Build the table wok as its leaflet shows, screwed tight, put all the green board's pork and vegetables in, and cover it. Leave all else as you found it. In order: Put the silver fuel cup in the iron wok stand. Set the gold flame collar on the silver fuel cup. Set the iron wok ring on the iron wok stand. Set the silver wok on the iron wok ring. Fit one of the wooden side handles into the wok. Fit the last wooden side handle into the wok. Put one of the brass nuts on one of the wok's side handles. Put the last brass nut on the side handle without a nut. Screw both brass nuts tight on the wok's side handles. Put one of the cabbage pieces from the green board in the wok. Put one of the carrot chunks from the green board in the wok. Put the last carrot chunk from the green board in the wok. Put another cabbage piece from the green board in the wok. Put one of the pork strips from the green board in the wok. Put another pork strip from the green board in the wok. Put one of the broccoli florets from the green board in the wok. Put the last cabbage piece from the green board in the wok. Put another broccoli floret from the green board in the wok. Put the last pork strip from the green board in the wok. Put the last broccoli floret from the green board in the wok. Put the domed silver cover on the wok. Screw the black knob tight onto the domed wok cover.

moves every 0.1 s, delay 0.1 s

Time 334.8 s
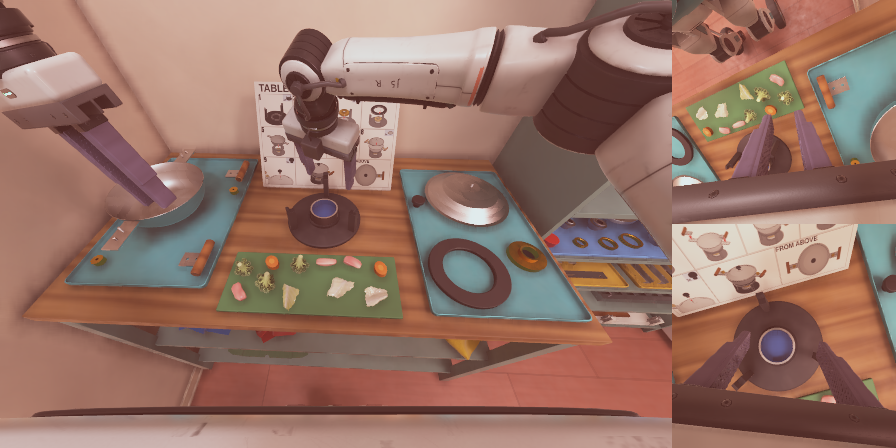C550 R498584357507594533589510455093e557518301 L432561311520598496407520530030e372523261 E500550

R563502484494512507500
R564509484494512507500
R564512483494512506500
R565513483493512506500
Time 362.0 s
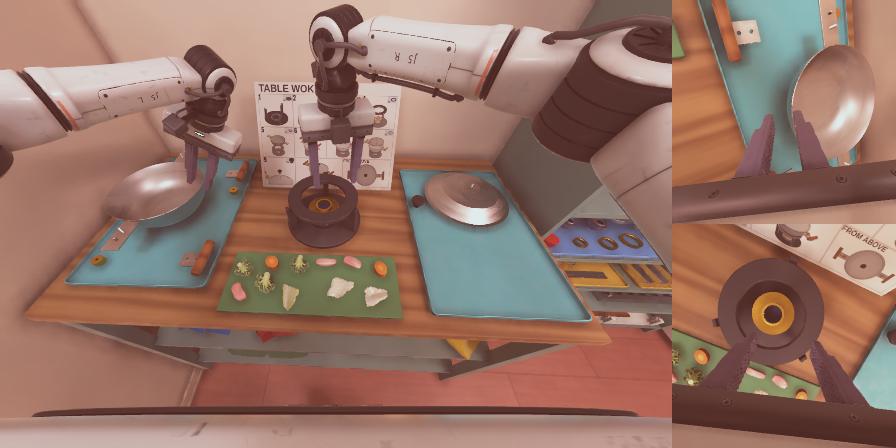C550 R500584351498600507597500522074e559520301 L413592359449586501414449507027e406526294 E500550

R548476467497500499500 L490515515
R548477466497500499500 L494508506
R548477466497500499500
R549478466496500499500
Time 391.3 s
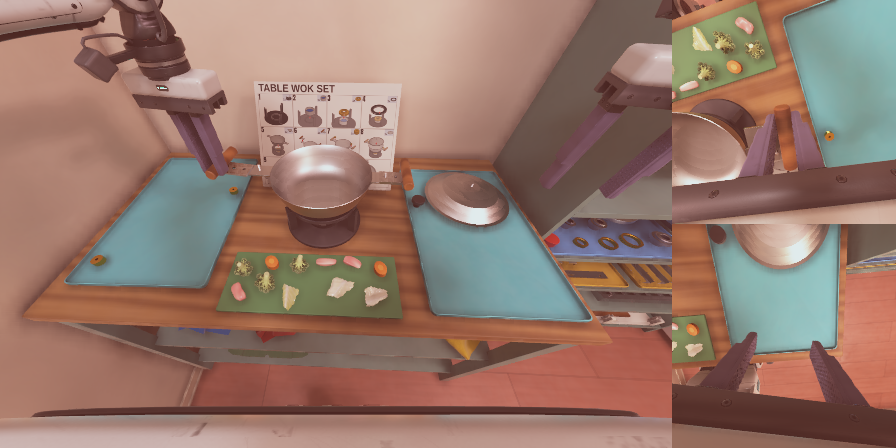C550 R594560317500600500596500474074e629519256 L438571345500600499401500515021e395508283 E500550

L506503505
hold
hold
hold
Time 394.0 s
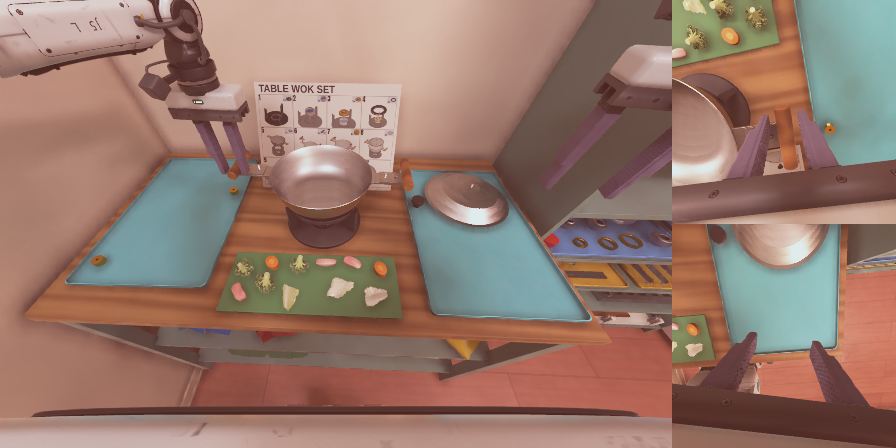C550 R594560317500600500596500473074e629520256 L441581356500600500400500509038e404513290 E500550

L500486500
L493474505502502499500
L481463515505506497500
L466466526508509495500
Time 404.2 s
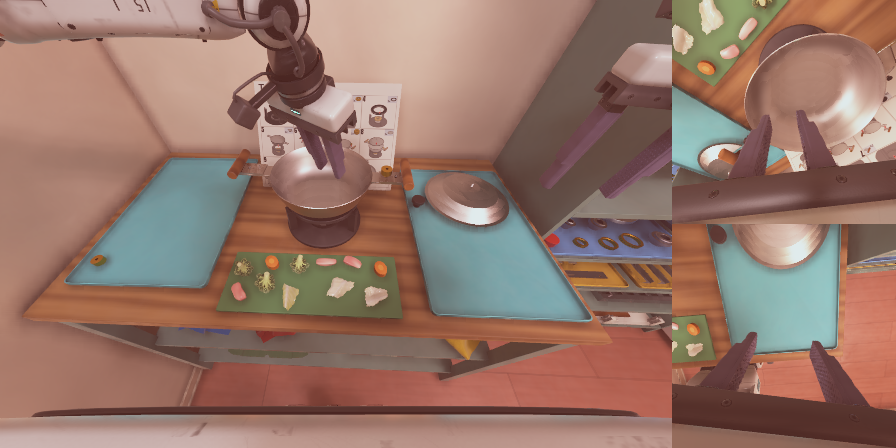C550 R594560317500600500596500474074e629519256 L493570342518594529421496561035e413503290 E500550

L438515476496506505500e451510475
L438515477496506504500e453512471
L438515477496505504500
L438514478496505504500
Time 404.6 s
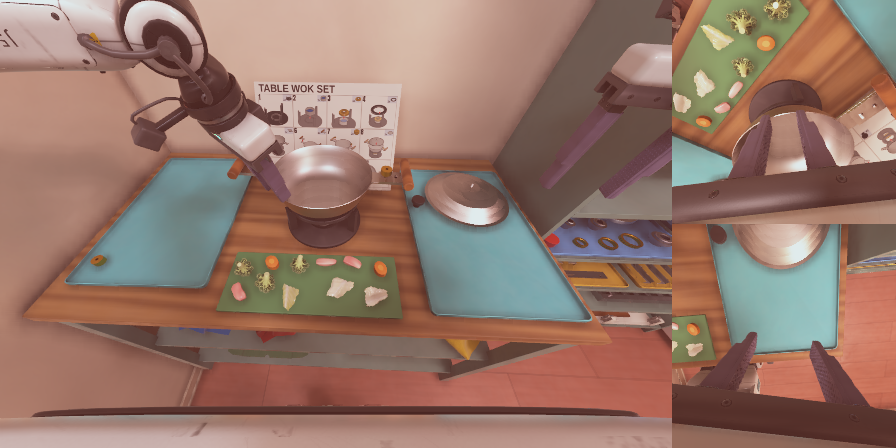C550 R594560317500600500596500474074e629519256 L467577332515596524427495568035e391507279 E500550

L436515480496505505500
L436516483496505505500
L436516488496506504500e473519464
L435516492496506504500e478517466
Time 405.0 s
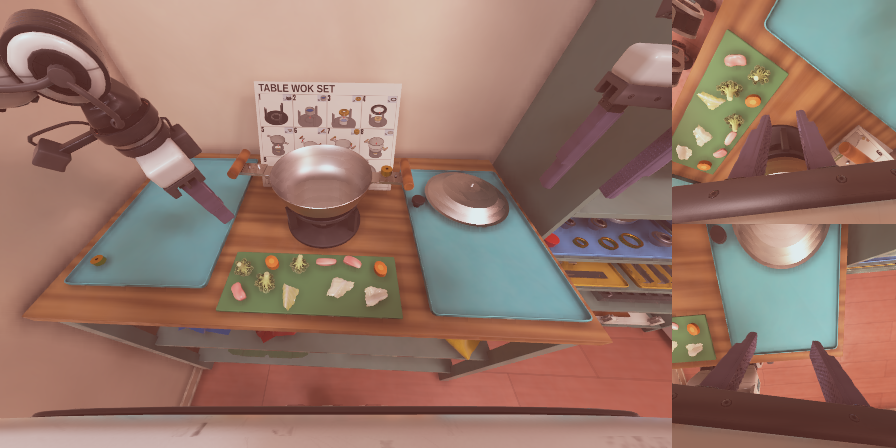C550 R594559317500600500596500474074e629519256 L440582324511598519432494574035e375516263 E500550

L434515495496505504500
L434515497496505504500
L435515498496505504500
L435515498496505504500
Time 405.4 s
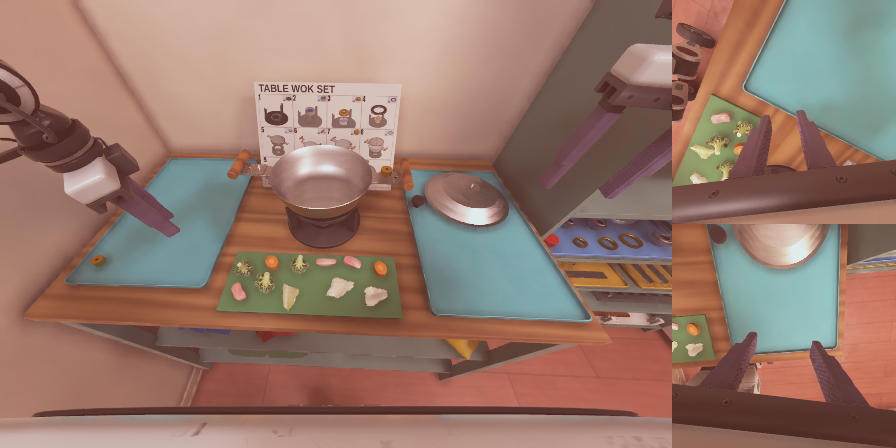C550 R594560317500600500596500474074e629520256 L412589321508599512439495579035e366524249 E500550

L435515498496505504500
L435515498496505504500
L435515499496505504500
L436515498496505504500e500501499
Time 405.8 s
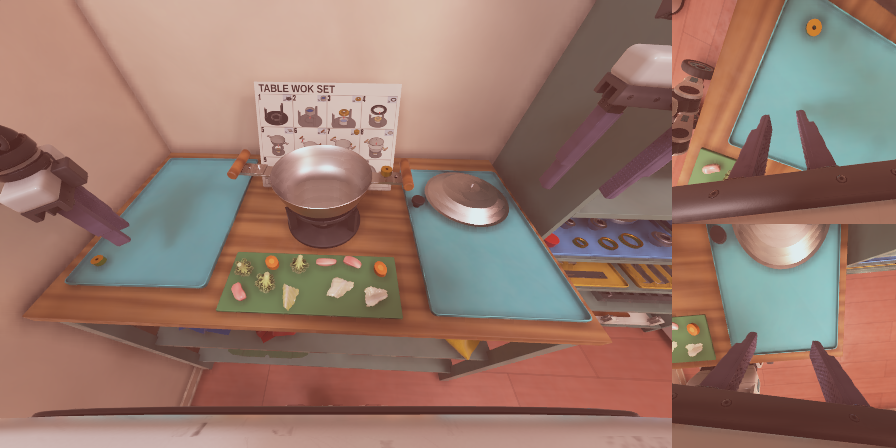C550 R594560317500600500596500474074e629519256 L384595320505600506446498584035e364529243 E500550

L439516498497505504500e501499503
L448516500498505503500e502499507
L465516500
L482513501
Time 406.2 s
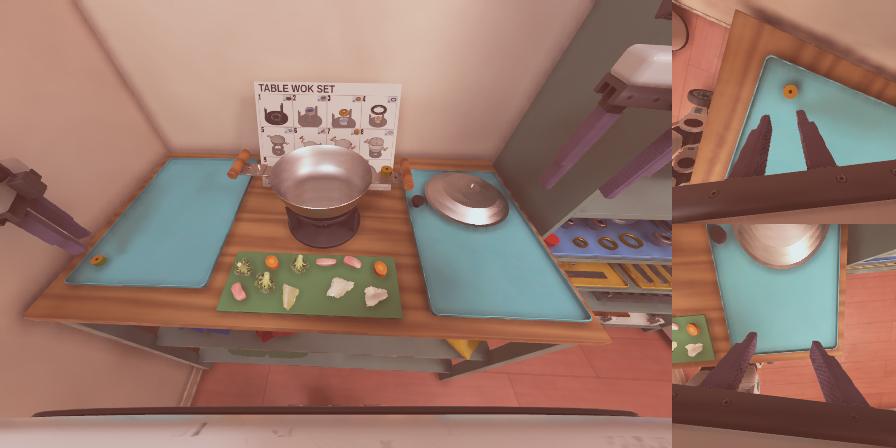C550 R594560317500600500596500473074e629520256 L358602319502600500453500588035e364529244 E500550

L494507501500500502500
hold
hold
hold
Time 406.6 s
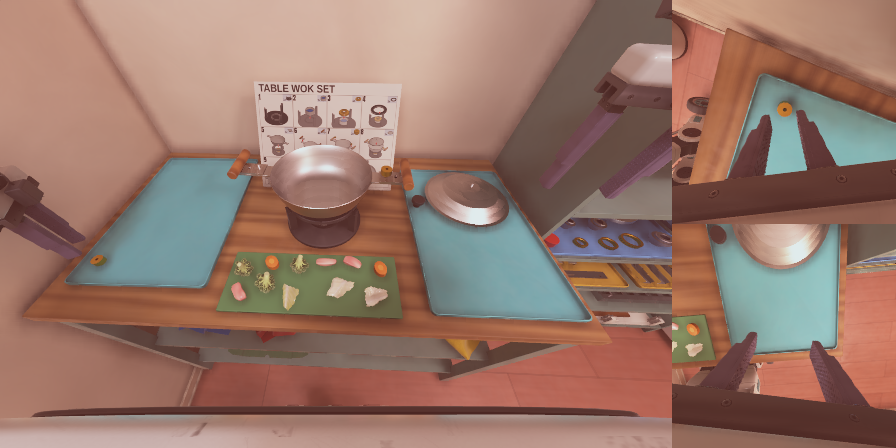C550 R594560317500600500596500473074e629519256 L353606319500600500453500588035e364530246 E500550

L500504500500500500505
L500509501
L500516501
L501521501
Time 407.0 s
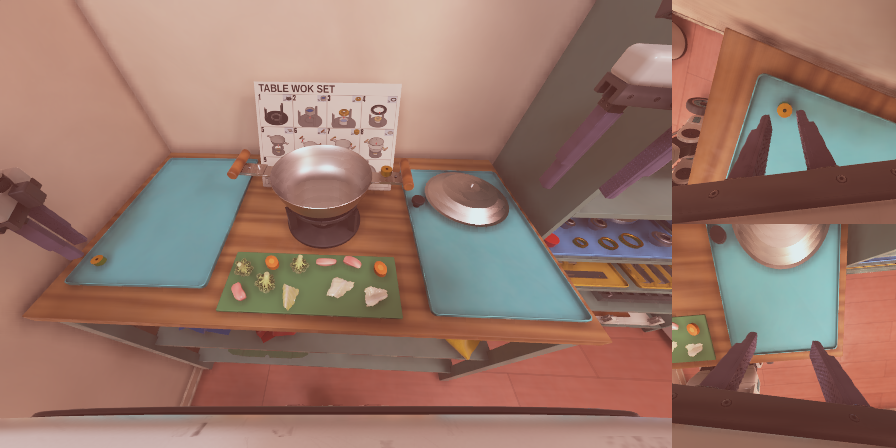C550 R594560317500600500596500473074e629519256 L353607320500600500453500588035e365530246 E500550

L501524500
L500524500
L500518500
L500511501
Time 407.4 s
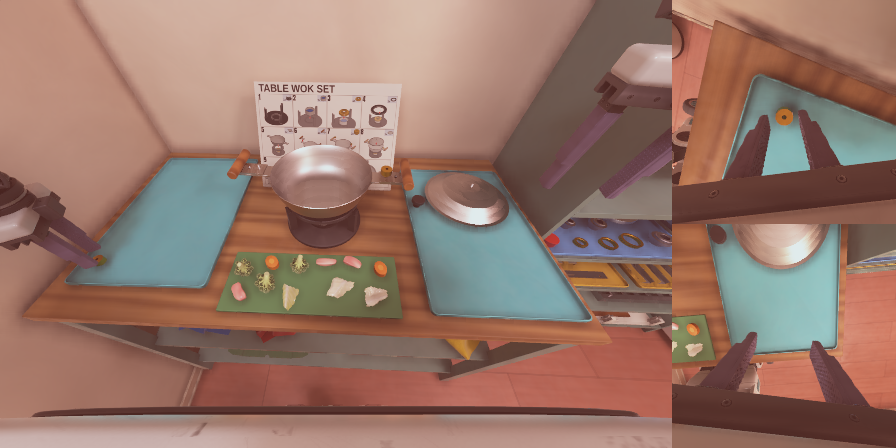C550 R594560317500600500596500474074e629519256 L353617320500600500453500588040e365532248 E500550

L500505501
hold
hold
R492501504500498500461 L500500499500499500460
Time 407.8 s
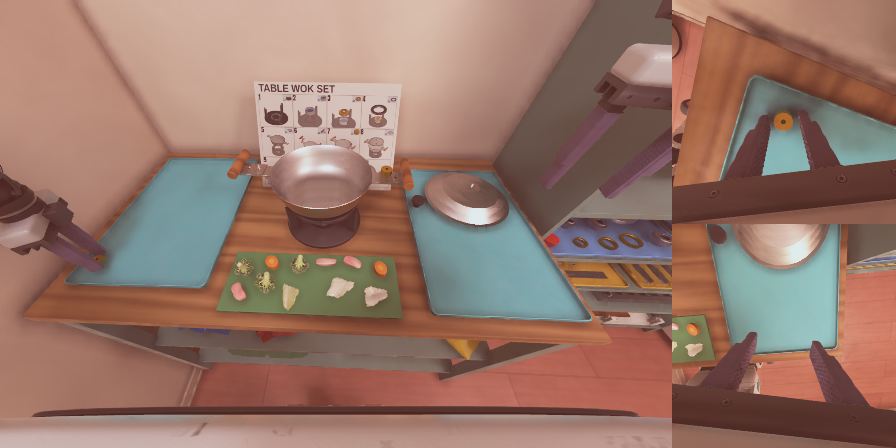C550 R594560317500600500596500474074e629519256 L353620320500600500453500589040e365532249 E500550

R482502510500495500500
R467503519500492500500
R454503526500489500500
R446504530500487500500
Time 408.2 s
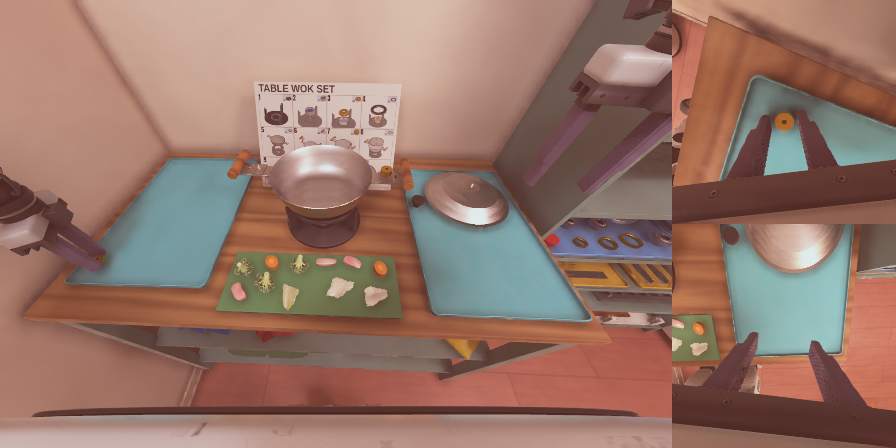C550 R586560322500600500598500480060e625518263 L353620320500600500453500588026e365532248 E500550

R444505531500486500500e464489540
R443505531501486500500e460490538
R443505531501486500500e456492536 L500499501
R443505531501486501500 L501492501
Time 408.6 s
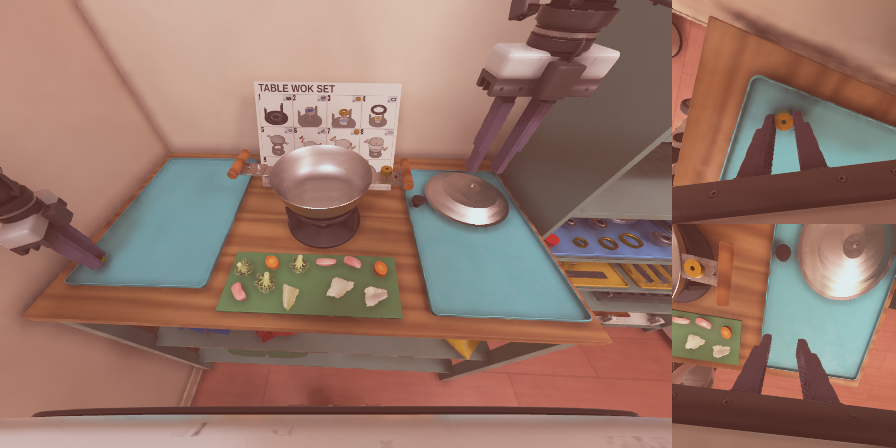C550 R562562335500600499600500501035e610513280 L353620320500600500453500588024e365532248 E500550

R444505532501486501500 L505483502500499500500
R446506531501486500500 L518472507500491500500
R450509528501487500500 L533466512500482500500
R465511520501492501500 L544466517500475500500e505487511
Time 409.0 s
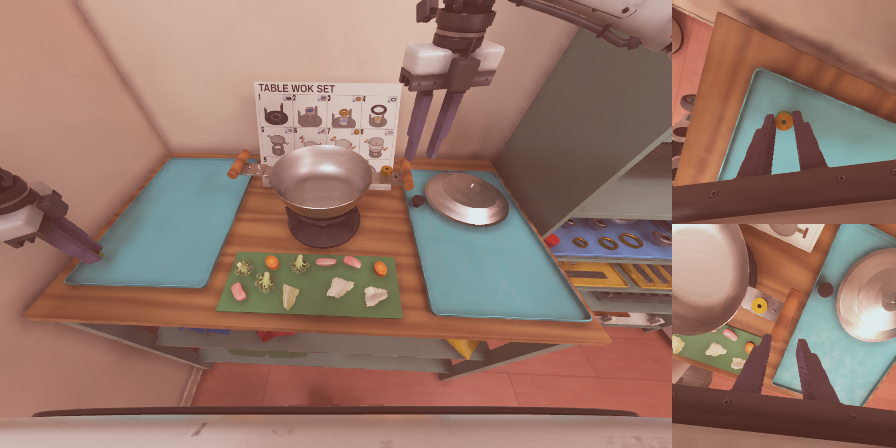C550 R538565348500600499598500522035e587513294 L357613321500600500448500585024e365531248 E500550

R482512511502497501500 L548469518500470500500e508484518
R495507505 L551469519499468499500e511483522
R499503502501500500500 L551470519500468499500e513484525
R500500501 L550472519500468499500e515483525
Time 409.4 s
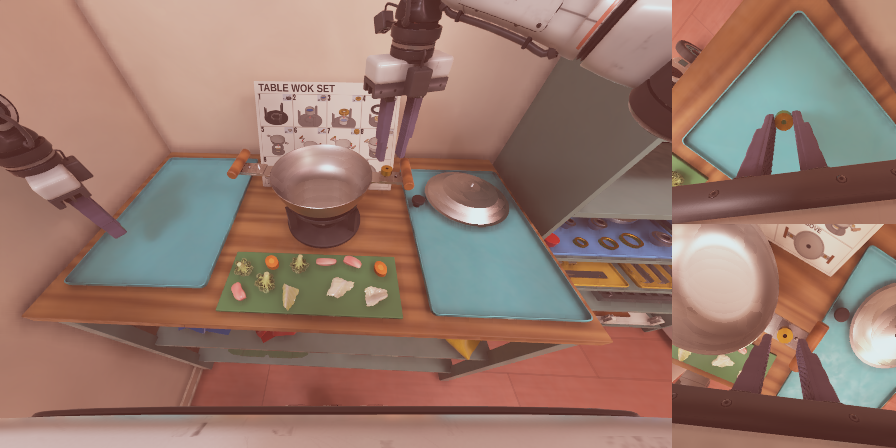C550 R527569353500600500596500529035e576515298 L374601328499600500421499561024e368524255 E500550

L550472519500468500500
L551471519500468500500
L551471519500468500500
L550471519500467499500
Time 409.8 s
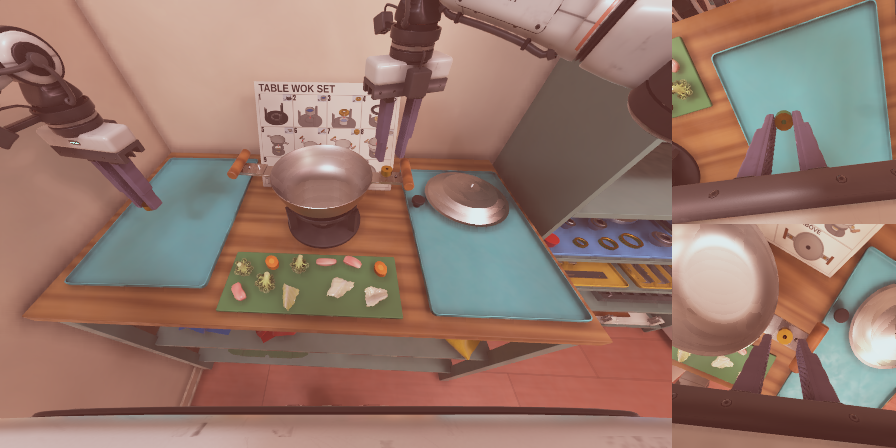C550 R527569354500600500596500529035e576515298 L399587337499600500401499512024e376517266 E500550

L550472519500467499500
L551472519500468500500e534479525
L551471519500468500500e538478523
L550471519501468500500
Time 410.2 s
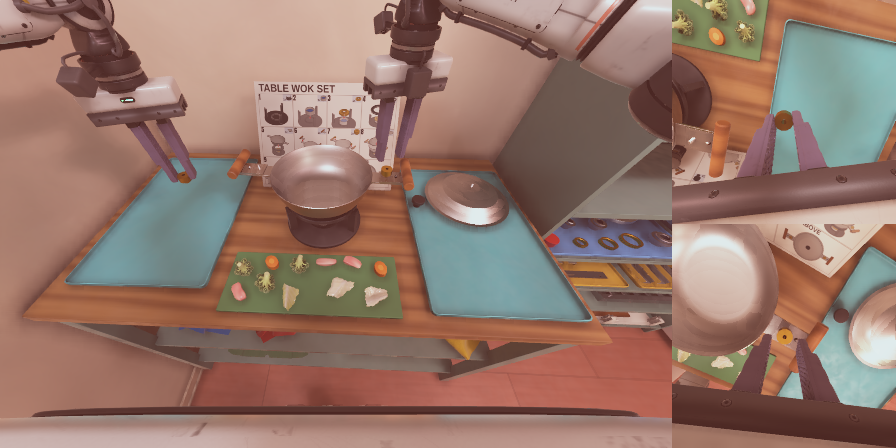C550 R527569354500600500596500529035e576515298 L421574346500600499407500464024e389509278 E500550

L550472519501468500500
L551474520500468500500
L551480520500468500500
L543504516501469500500
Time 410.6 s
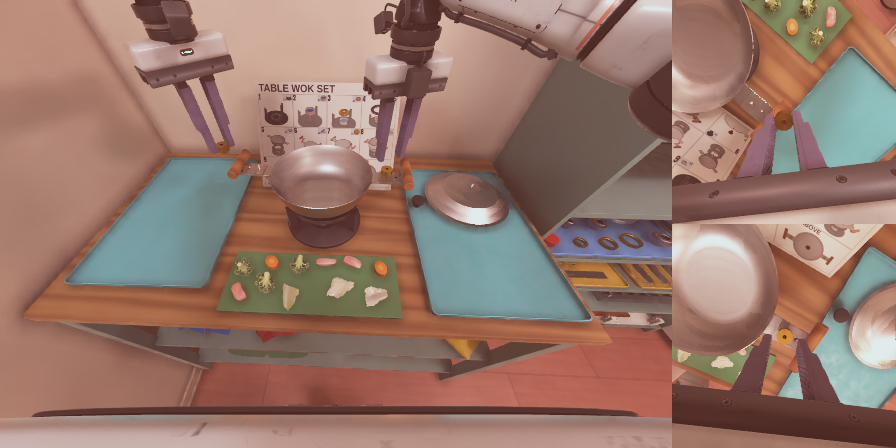C550 R527569354500600500596500529035e576515298 L443562354500600499435500424024e409502288 E500550

L532526512501472500500
L516530507500482500500
L504523503500492499500
L499512500501497499500
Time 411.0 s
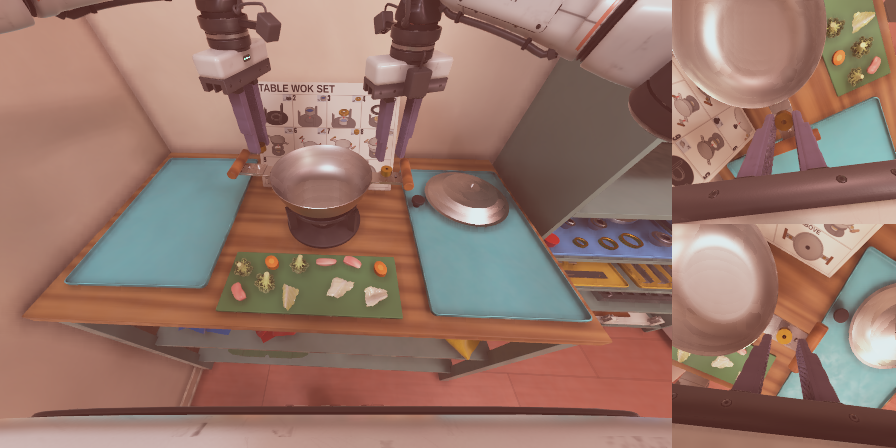C550 R527569354500600500596500529035e576515298 L458568359499600499468499405024e422505294 E500550

hold
hold
hold
R500503500 L493501503499500501500
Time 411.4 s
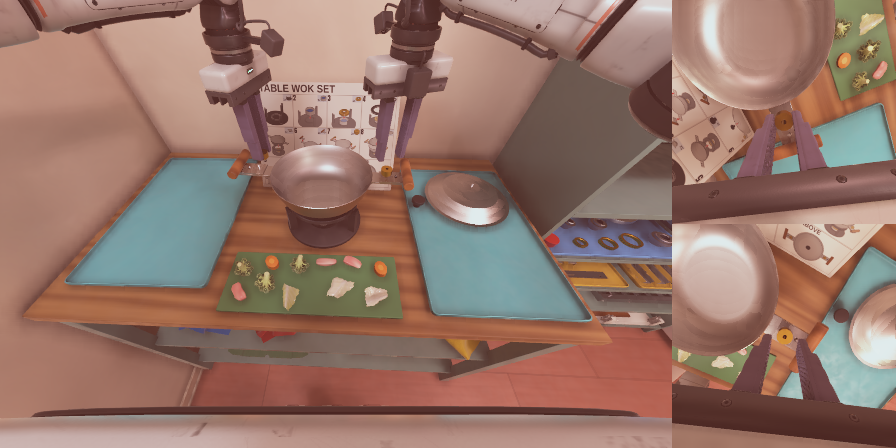C550 R527569354500600500596500529035e576515298 L458572360500600500471500404024e420506294 E500550

R500506500 L487503505
R501511501 L488509504499501501500
R501514501 L493513502500500502500
R501516500 L497512501
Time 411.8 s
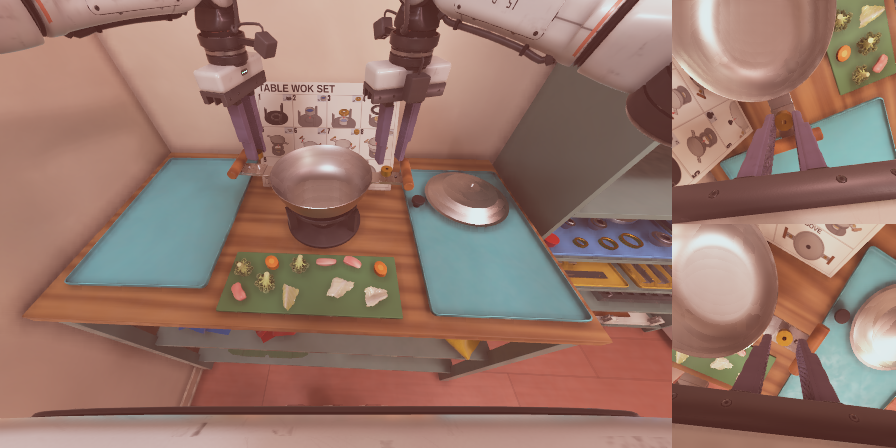C550 R528572354500600500596500529035e577516298 L454573361499600499470499404024e420507295 E500550

R500516500 L499507500
R500512500 L500505500
R500508500 L500505500
L500505500
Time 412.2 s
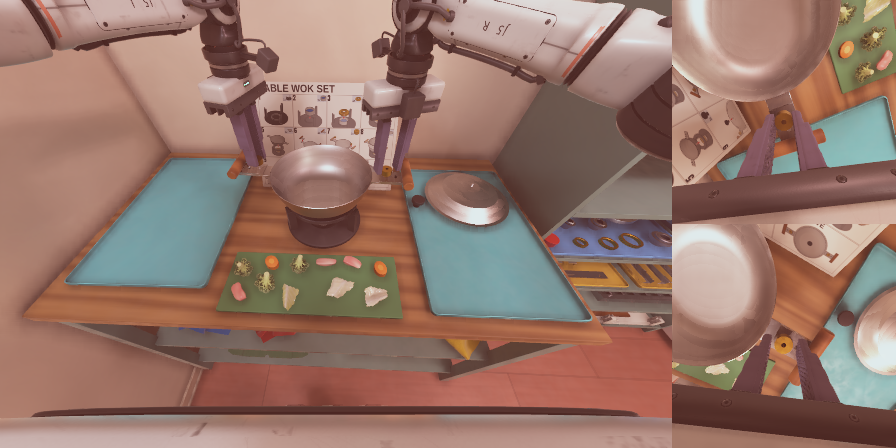C550 R528578354500600500596500529035e578519299 L453577361498600499471499404024e420509295 E500550

L500505500
hold
hold
hold
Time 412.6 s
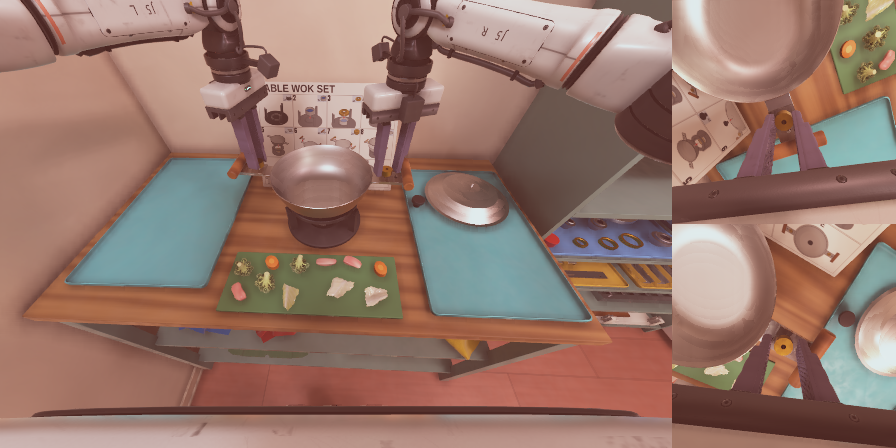C550 R528579354500600500596500529035e578519299 L453579361498600500471499404024e420509295 E500550

R500500500500500500465
hold
hold
hold
hold
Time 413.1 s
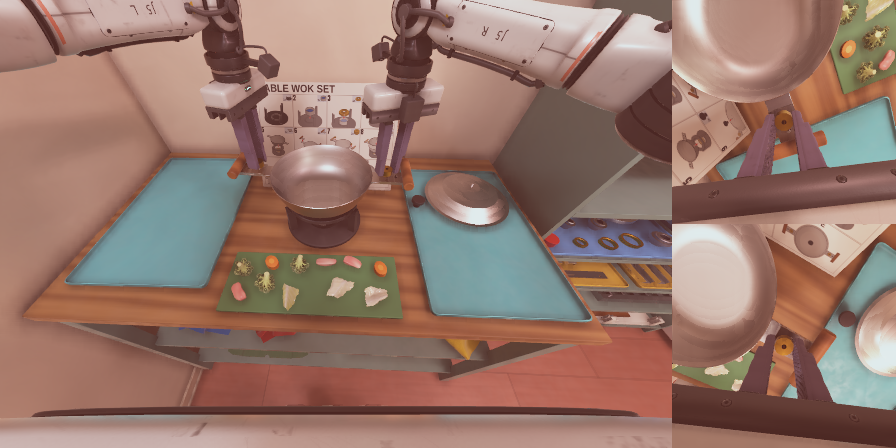C550 R528579354500600500596500529026e578519299 L453579361498600499471499404024e420509295 E500550

hold
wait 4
R500500500500513500500 L500502500499513500500
R500500500500535500500 L500502499499536499500
R500500500500551500500 L500502499499552499500
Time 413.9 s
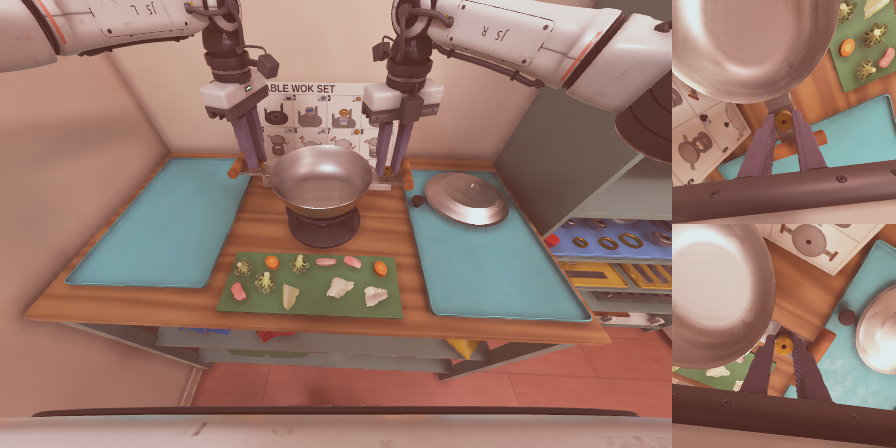C550 R528579354500600500598500522025e578519299 L453579361498600499464499407024e420509295 E500550

R500500500500556500500 L500502499498557499500
R500500500500556500500e500494499 L500502499498557500500e500503500
R500500500500556500500 L500502499498557500500
R500500500500557500500 L500502499498558500500
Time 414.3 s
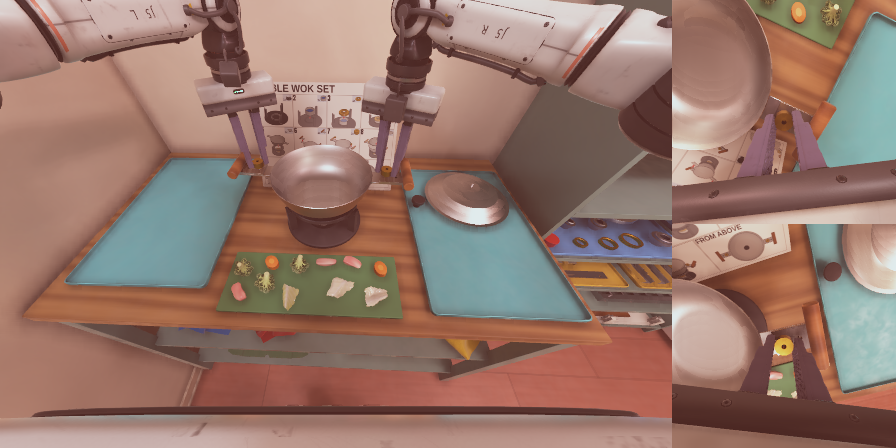C550 R528579354500600500589500454025e578518298 L453579361498600500412498452024e418511295 E500550

R500500500500557500500 L499502499498558500500
R500500500500556500500 L499502499498558499500
R500500500500556500500 L499502499498558499500
R500501500500557500500e500493498 L499502499498557500500
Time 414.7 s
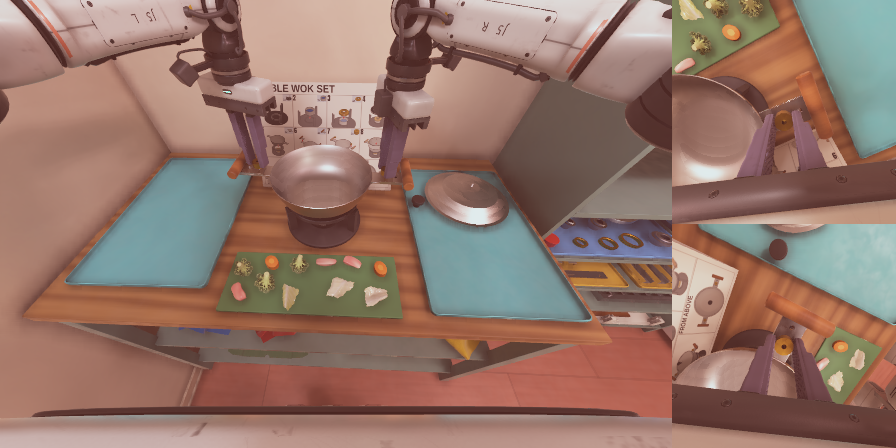C550 R528579354500600500514500401025e578517298 L453579361498600500411498545024e417513296 E500550

R500501499500557500500 L499502499498557500500
R500501499500556500500 L498502499498558500500
R500501499500556500500 L498502500498558500500
R500501500500557500500 L498502500498557500500
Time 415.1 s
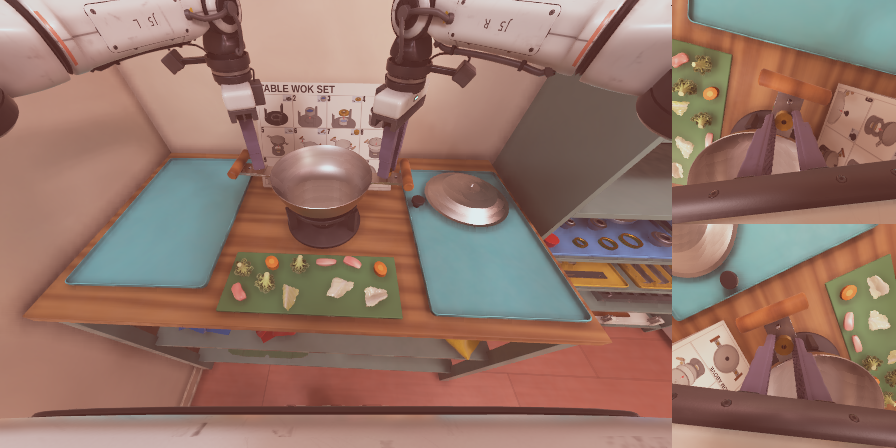C550 R527579354500600500435500424025e577514297 L453579361498600500475499597024e417515296 E500550

R500501500500557500500 L498502500498557500500e501503501
R500501500500556500500 L499502500498558500500
R500501500500556500500 L499502500498558500500
R500501500500557500500 L499502500498557500500
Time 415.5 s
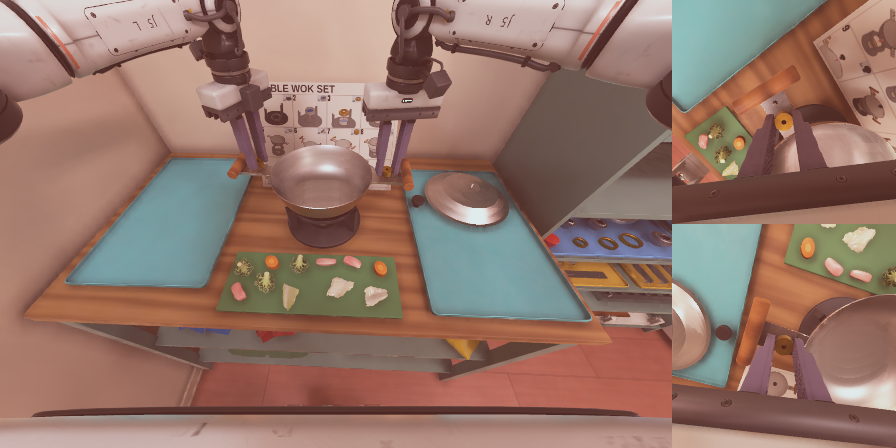C550 R528579354500600500400500499025e577512297 L453579361498600500557501582024e416516297 E500550

R499501500499557500500e495491498 L499502500498557500500
R499501500499556500500 L499502500498558500500
R499501500500556500500 L499502500498558500500
R499501500500556500500 L500502500499545500500
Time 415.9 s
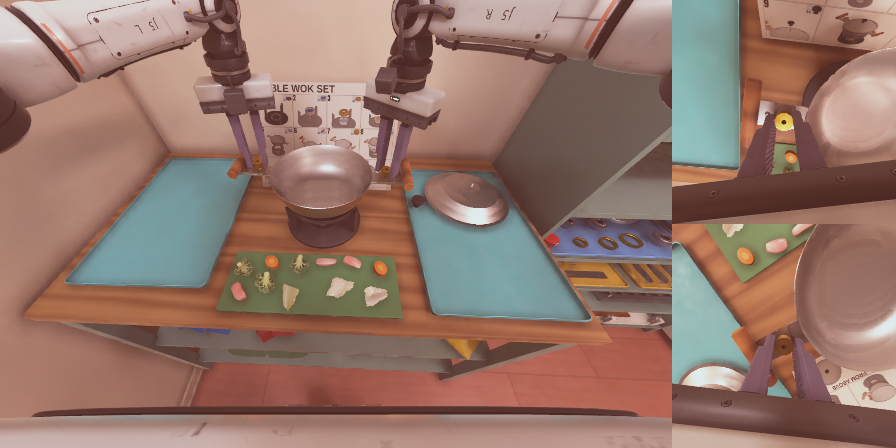C550 R527579354500600500433500574025e576509296 L453579361499600500599501511024e416518297 E500550

R499501500500557500500 L500501500499522500500
R499501501500557500500
R499501501499556500500
R499501501500544500500
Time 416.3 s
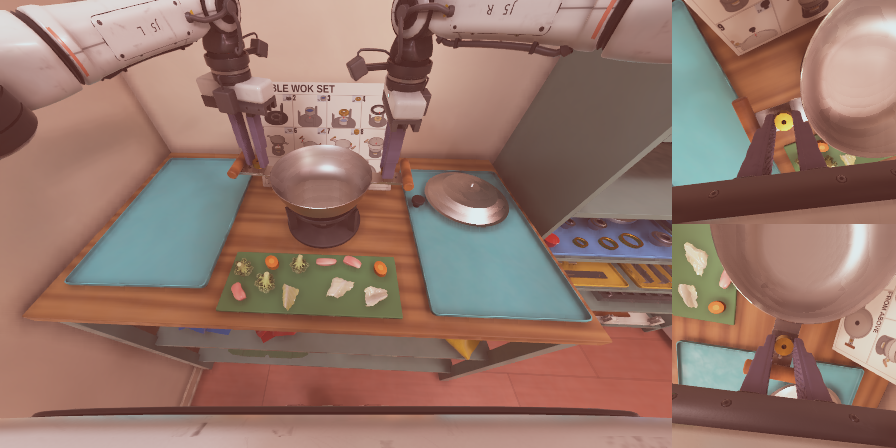C550 R527579354500600500501500600025e575506295 L453579361498600499596501471024e417519297 E500550

R499501501500521500500
R499501501500505500500
hold
hold
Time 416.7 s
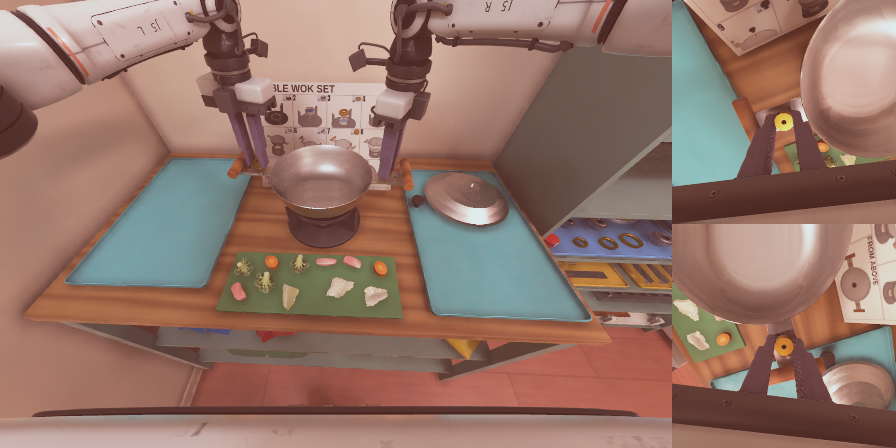C550 R527579354500600500550500587025e574505295 L453579361498600499596501471024e417519297 E500550

R500500500500500500500
hold
hold
hold
R500500500500500500510 L500502500500500500511
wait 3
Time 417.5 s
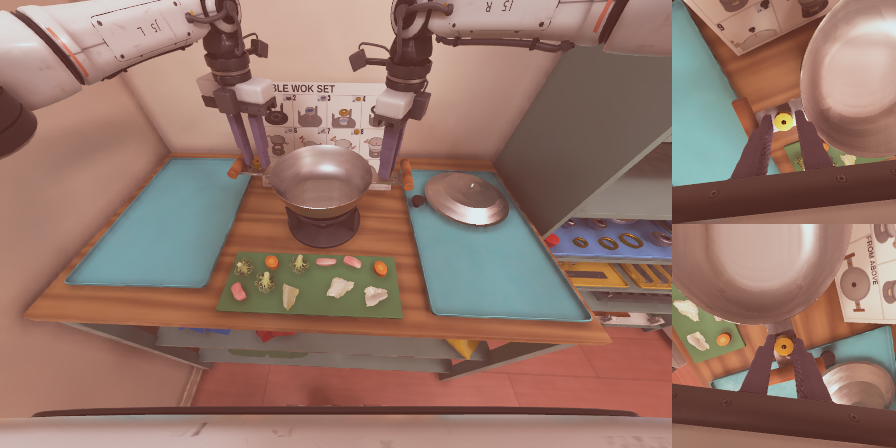C550 R528579354500600500550500587034e574505295 L453579361498600499596501471035e417519297 E500550

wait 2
R500500501
hold
R500501500500490500500 L500499500500491500500
R499501500500468500500 L500499500500469501500
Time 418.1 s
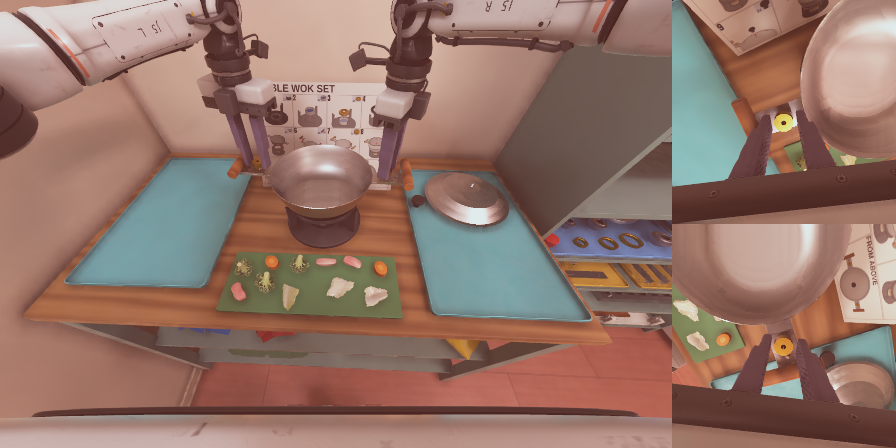C550 R528579354500600500548500587035e574505295 L453579361498600499596501472035e417519297 E500550

R500500500500450500500 L500500500501450501500
R500500500500443500500 L500501500501442501500
R500500500500441500500 L499500500501441500500
R500500500500441500500 L500500500501441500500
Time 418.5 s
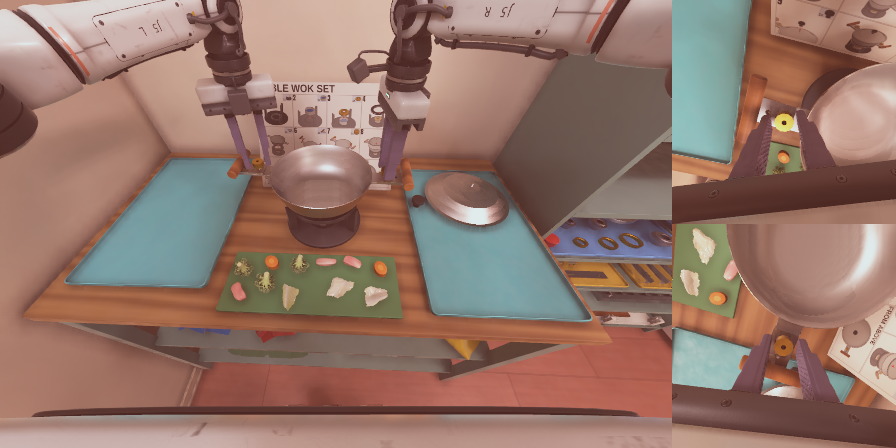C550 R527579354500600500477500597035e575508296 L453580361498600499590503544035e417519297 E500550

R501500500500442500500 L499500500501441501500
R500501500500442500500 L500500500501441501500
R500500500500442500500 L500499500501441501500e501493498
R500500500500442500500 L500500500501441500500
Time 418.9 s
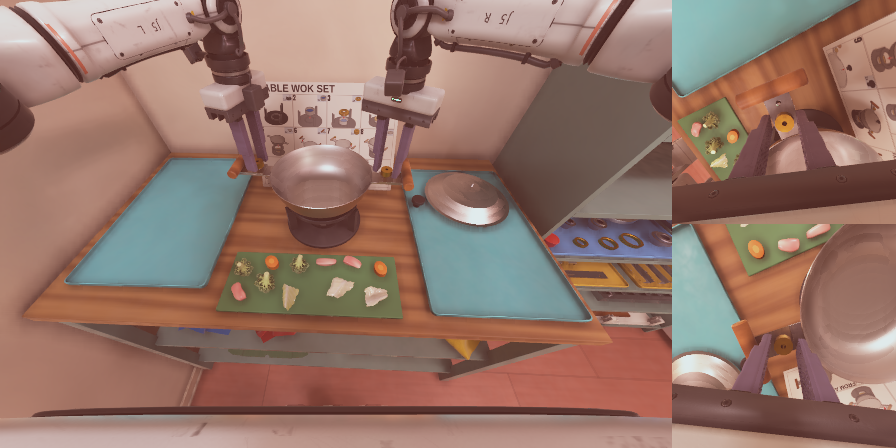C550 R527579354500600500410500544035e576511297 L453580361498600499523502597035e417518297 E500550

R500500500500441500500 L500500500502442500500
R500501500500441500500e501503501 L500500500501442501500
R500500500500442500500 L500500500501441501500
R500499500500442500500 L500500500501441501500
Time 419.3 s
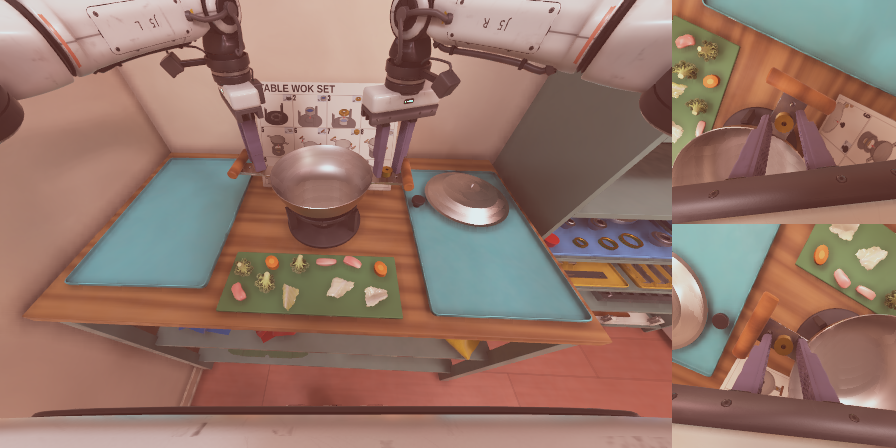C550 R527580354500600500405500469035e577513297 L453579361498600499449500586035e417516297 E500550

R500500500500442500500 L500500500501441500500
R500501500500442500500 L500500500501441500500
R501501500499441500500 L500500500501441501500
R500500500499441500500 L500500500501442501500
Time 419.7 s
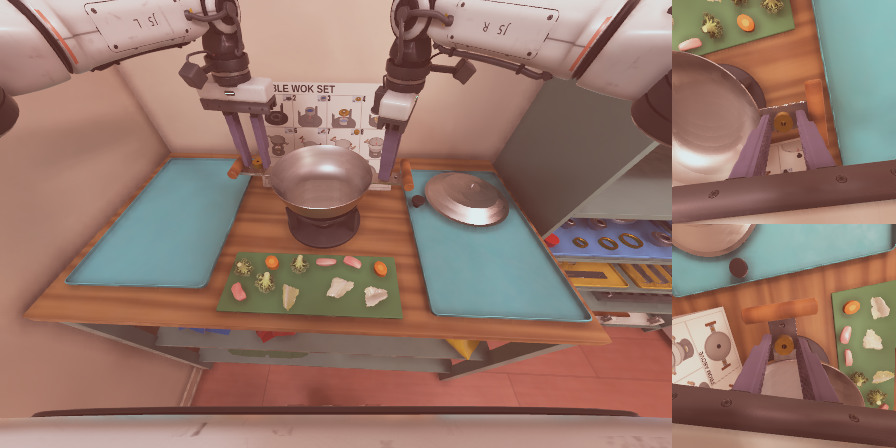C550 R527579354500600500462500407035e578516298 L453580361499600499401499514035e417515296 E500550

R500500500500442500500 L500500500501442501500
R500500500500442500500 L499500500501441501500e502493498
R500500500500442500500 L500500500501441501500
R499500500500441500500 L501500500501441501500
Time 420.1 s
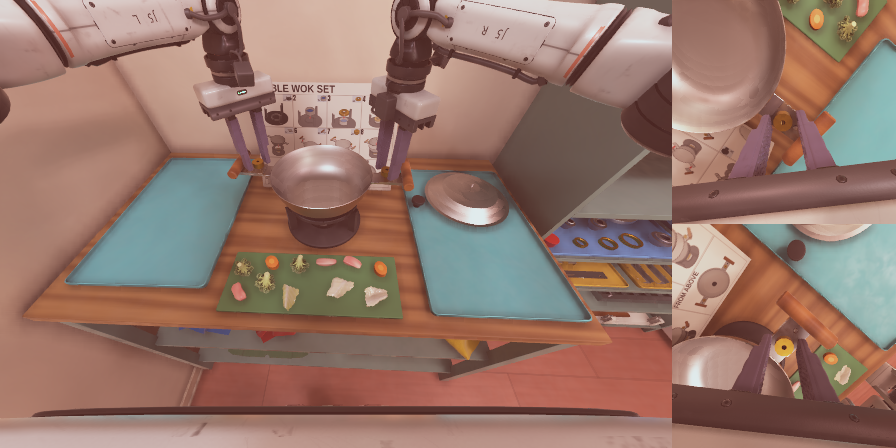C550 R528579354500600500557500418035e578518298 L453579361498600499434498425035e418513296 E500550

R500500500500441500500e500500500 L500500500501441501500
R500500500500442500500 L500500500501441501500
R500500500500442500500 L500500500501442500500
R500500500500442500500 L500500500501442500500
